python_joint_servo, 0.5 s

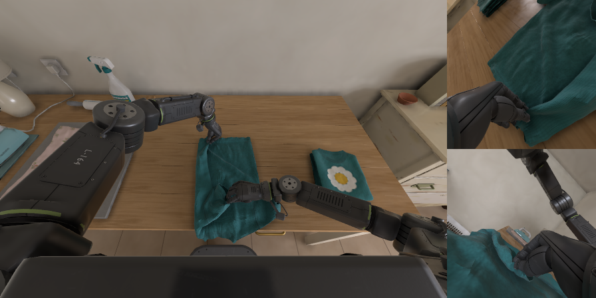R joints 22 52 -67 112 128 -30 -96, 309 -26 833, 1 62 -79, 0 79 62, 0, tips 12 37 104, 18 44 106, 3 40 106, -11 38 102, -23 40 92. L joints 80 8 -112 49 107 -58 -49, 585 64 824, -3 44 -90, -7 89 44, 0, tips 13 -35 106, 18 -46 107, 5 -46 107, -11 -38 103, -23 -40 92. Torso joints 743. Base. Head 0 54. Camera 127 -1 1403, 58 0 -81, 0 -100 0
right.servo_j([0.390, 0.906, -1.176, 1.959, 2.243, -0.515, -1.679])
right.gripper.move(0.000)
right.move_thumb(0.012, 0.037, 0.104)
right.move_index(0.018, 0.044, 0.106)
right.move_middle(0.003, 0.040, 0.106)
right.move_ring(-0.011, 0.038, 0.102)
right.move_little(-0.023, 0.040, 0.092)
left.servo_j([1.402, 0.144, -1.959, 0.850, 1.875, -1.020, -0.862])
left.gripper.move(0.000)
left.move_thumb(0.013, -0.035, 0.106)
left.move_index(0.018, -0.046, 0.107)
left.move_middle(0.005, -0.046, 0.107)
left.move_ring(-0.011, -0.038, 0.103)
left.move_little(-0.023, -0.040, 0.092)
torso.move(0.743)
base.move(0.000, 0.000, 0.000)
head.move(-0.002, 0.950)

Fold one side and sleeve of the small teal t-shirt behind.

right.servo_j([0.436, 0.925, -1.226, 1.975, 2.186, -0.488, -1.611])
right.move_thumb(0.018, 0.070, 0.083)
right.move_index(0.016, 0.022, 0.095)
right.move_middle(0.005, 0.028, 0.099)
right.move_ring(-0.011, 0.039, 0.102)
right.move_little(-0.023, 0.041, 0.092)
left.servo_j([1.394, 0.128, -1.957, 0.832, 1.871, -1.019, -0.862])
left.move_thumb(0.018, -0.077, 0.081)
left.move_index(0.015, -0.021, 0.094)
left.move_middle(0.004, -0.033, 0.100)
left.move_ring(-0.011, -0.038, 0.102)
left.move_little(-0.024, -0.040, 0.092)
